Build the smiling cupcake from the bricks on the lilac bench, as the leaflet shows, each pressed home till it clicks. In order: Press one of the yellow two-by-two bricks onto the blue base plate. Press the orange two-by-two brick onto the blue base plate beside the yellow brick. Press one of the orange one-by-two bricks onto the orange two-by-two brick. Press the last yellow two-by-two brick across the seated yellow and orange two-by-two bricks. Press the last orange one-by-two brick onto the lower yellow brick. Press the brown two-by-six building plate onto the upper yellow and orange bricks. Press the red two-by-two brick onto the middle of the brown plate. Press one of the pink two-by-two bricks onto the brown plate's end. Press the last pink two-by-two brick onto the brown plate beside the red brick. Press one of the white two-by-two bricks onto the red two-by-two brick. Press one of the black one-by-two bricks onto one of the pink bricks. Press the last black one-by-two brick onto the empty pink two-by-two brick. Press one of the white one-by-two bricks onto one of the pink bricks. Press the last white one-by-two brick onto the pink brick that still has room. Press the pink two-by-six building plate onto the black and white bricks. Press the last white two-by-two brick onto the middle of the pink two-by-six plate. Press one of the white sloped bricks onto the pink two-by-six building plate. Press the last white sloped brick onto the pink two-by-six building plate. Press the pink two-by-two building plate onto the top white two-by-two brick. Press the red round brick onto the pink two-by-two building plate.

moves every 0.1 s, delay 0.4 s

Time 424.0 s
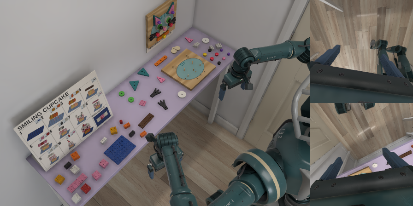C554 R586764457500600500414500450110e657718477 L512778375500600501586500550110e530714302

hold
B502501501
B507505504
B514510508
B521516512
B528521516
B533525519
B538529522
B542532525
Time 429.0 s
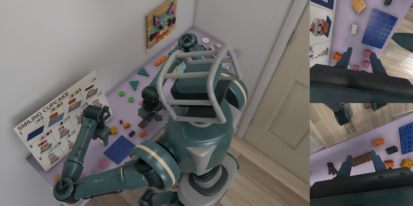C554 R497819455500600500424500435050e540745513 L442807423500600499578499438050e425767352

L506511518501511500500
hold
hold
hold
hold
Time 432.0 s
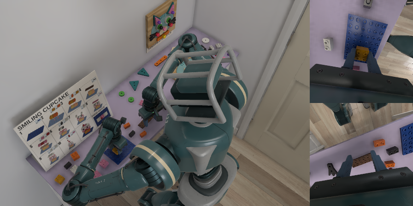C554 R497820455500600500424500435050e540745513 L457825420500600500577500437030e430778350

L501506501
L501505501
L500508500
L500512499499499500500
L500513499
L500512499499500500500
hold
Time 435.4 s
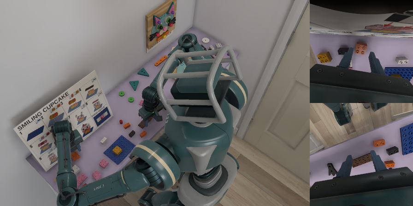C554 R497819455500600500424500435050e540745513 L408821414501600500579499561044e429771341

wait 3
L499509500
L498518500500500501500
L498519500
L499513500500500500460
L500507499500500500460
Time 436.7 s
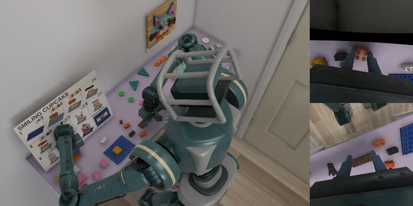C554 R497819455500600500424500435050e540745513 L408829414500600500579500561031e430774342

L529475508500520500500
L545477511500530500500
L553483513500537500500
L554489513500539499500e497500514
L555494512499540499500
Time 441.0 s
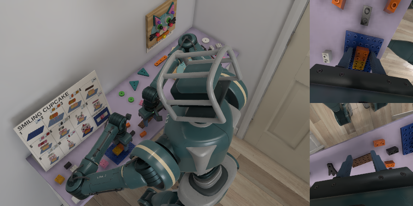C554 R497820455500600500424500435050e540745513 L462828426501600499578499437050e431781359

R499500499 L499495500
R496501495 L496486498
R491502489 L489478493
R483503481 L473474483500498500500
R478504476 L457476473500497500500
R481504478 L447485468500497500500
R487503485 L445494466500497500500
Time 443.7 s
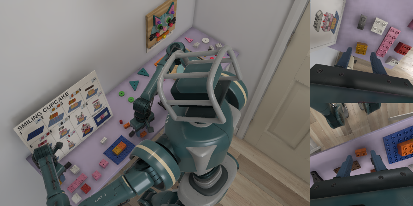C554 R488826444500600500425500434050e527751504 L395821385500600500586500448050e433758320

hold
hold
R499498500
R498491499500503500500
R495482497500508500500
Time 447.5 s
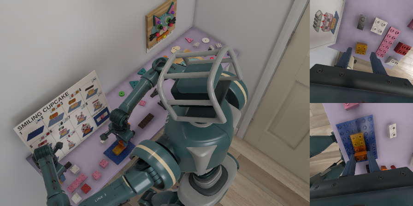C554 R464823428500600500423500563030e510755485 L395821385500600500586500448050e433758320

R500503500
R500504500
R500506500
R500509500500500499500
R500508500
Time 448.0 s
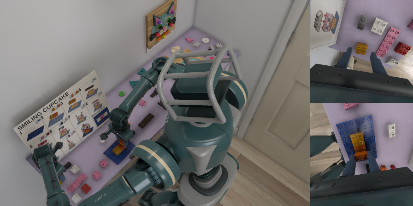C554 R464822428500600500423500563030e510755486 L395821385500600500586500448050e433758320

hold
hold
R500503500 L500510500500499500500
R500501500500500500520 L500519500
L500519500500499500500
R500500500 L499512501500499501460
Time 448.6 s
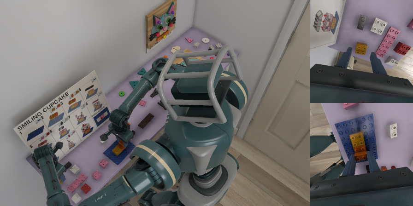C554 R464824428500600500423500563030e510756485 L395821385500600500586500448050e433758320

L500506500500500501460
L500503500500500500460
R500498500 L500501500500500500464
R501496501
R506491508
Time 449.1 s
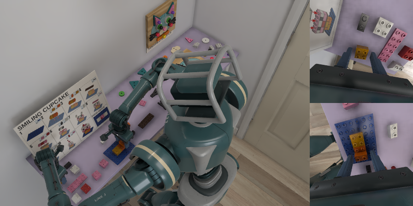C554 R464824428500600500423500563050e510756485 L395828385500600500586500450045e433761321

R513487517 L500500500
R525485532 L500496500
R535485543 L501491500
R540485550 L505484503
R541487551500499500500 L512480507500501500500e498491499
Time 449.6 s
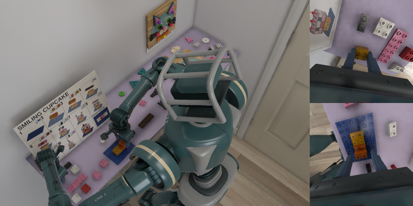C554 R465823428500600500423500563050e511755487 L395829385500600500586500450031e433761321

R540489551 L527477517500502500500
R541492551 L542476525500503500500
R541494552500499499500 L551480530500503499500
R542496552e566490520 L552485531500504499500
R541499552 L553490531500504499500
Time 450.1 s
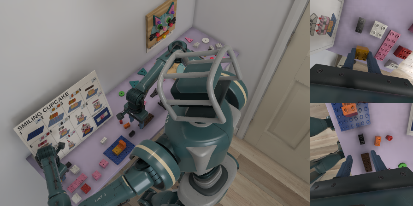C554 R483814451500600500422500563050e531749508 L398823386500600500586501449030e433758320

R541504551 L554493531500504500500
R540513549 L554496532500504500500
R536521546501499500500 L554498532500504499500
R525525532 L554502532500504499500
R514524517 L551504530500503500500
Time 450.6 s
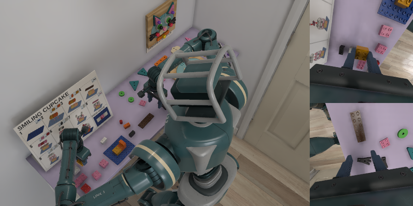C554 R505811479500600500422500562050e566744521 L423813402500600500583500444030e430761326

R505515507 L539507523500502500500
L526509515500502500500
L513506507
L504502502
hold
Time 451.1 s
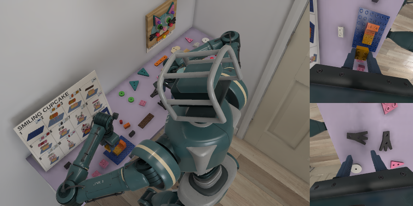C554 R520821498500600500421500561050e590747520 L452813419500600500579500438030e427772349

hold
L500507500
L500513500
L501515500
L501513501
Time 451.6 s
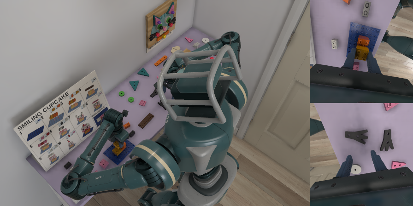C554 R521822499500600500421500561050e590747520 L459815423499600500578500437030e428775356

L501509501
L500506501
L500507500
L500512500
hold
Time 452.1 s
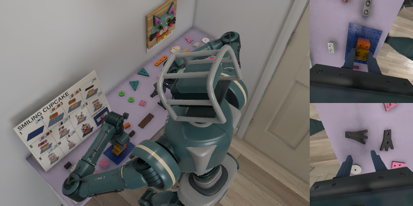C554 R521822499500600500421500561050e590747520 L460821423500600500578500437030e429777355

L500510499499500499500
hold
hold
L500505500
L500501500499500499520
hold
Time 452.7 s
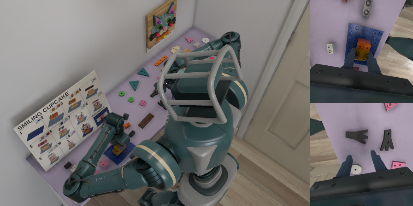C554 R521822499500600500421500561050e590747520 L460822423499600500578501437031e430778355

hold
hold
L500497500
L500490501500499500500
L501482505500495500500e495491509
L504477515500484500500e491482522
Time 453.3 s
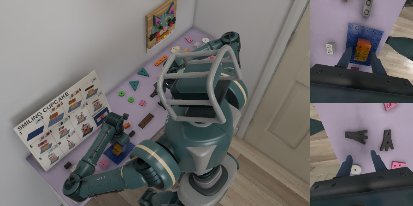C554 R521822499500600500421500561050e590748520 L460823423500600499578499437051e430778355

L506477526500472501500e491478533
L507487532500464501500e498489536
L508500534500461500500e507504534
L508510534501460500500e512513531
L508515534501460501500e514515529
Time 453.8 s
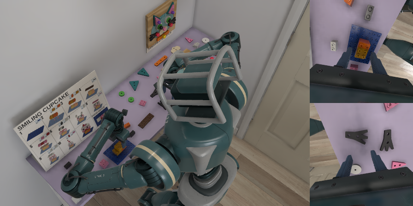C554 R521822499500600500421500561050e590748520 L460816426500600499584499446050e428774360

L508517534500460501500e516516528
L507516532500462500500e517514526
L506511526501471500500e513509520
L504506517501481501500
L502503508501490501500
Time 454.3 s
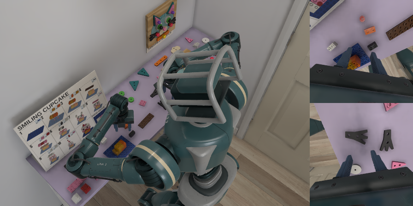C554 R521822499500600500421500561050e590748520 L464815442500600500600500506051e431775378

L501501503
hold
hold
R496497495 L499509499500499499500
R491492489e488494503 L498518499500498499500
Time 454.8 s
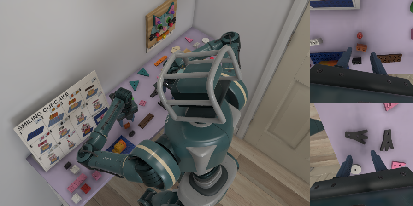C554 R521822499500600500421500561050e590748520 L467821455500600499583501556050e437780388

R483486481 L498519499500498500500
R478483476 L500513499500499500460
R481487478 L501507500500500500460
R487492485 L500503500500500500460
R493497493 L500501500500500500463
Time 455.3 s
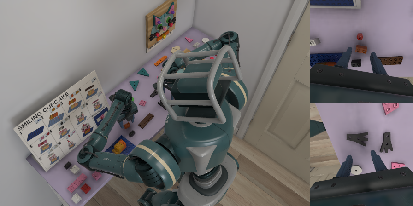C554 R519821497500600500421500561050e587747520 L467825456500600500581500558050e438781387

hold
R500500500
L500500500
L500496500
L500491499500501500500
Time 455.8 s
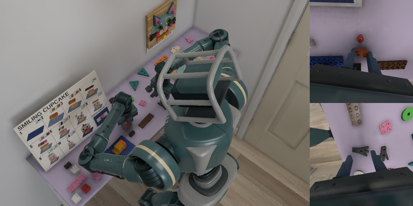C554 R511815488500600500421500561050e576745521 L467829456500600500581500559031e438783386

L499484497500503500500
L497478492500508500500
L493472481500519500500e482479487
L490470469500530500500e475469477
L488473463499537500500
L488479460499540499500
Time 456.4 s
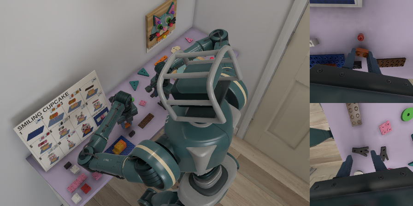C554 R511815487500600500421500561050e576745521 L467825455500600500582500557030e437781386

L488485460499541499500
L487491459500541500500
L487499459500541500500
L488507461499539500500
L492515472499528500500
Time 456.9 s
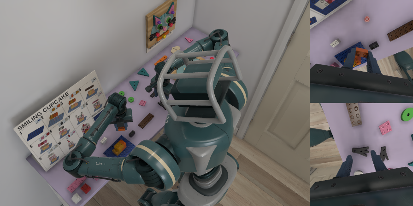C554 R511815488500600500421500561050e576745521 L462811439500600500600500506030e427769373

L495517484499516500500
L498512493500507500500
hold
hold
hold
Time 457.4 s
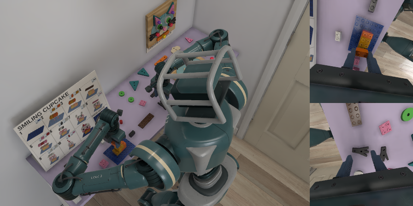C554 R511815487500600500421500561050e576745521 L455812419500600500581500442030e425765351

L500506501
L500512501
L501514501
L501513501
L501510501
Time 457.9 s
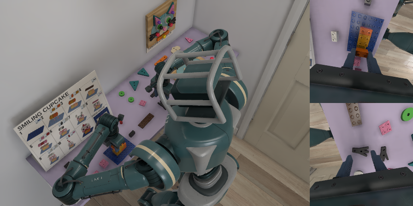C554 R511815488500600500421500561050e576745521 L455815417500600500577500437030e425765348

L500506501
L500506500
L500508500
L500507500499500499500
hold
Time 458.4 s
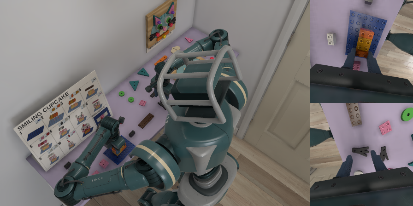C554 R511815488500600500421500561050e576745521 L455821418500600500578500437030e426768349

hold
R494501494 L500503500
R487503486 L500501500500500500517
R477506475 L500500500
R470510467
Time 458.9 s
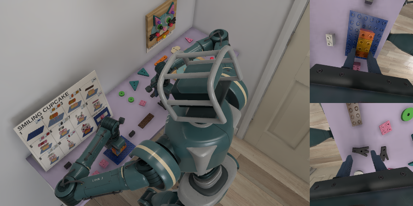C554 R511815487500600500421500561050e576745521 L455823418500600500578500437030e426768349

R467513463
R468513464499500500500e451510487
R475510472e463506488 L500499500
R484507482 L500496499
R493503491 L499488498500501500500
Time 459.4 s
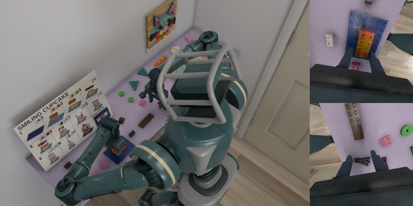C554 R502818478500600500421500561050e562748520 L455823418500600500578500437047e426769349

R498501497 L496481495500505500500
L488477483499516500500
L481478471499528499497
L476487465500535499500
L475498464500538500500
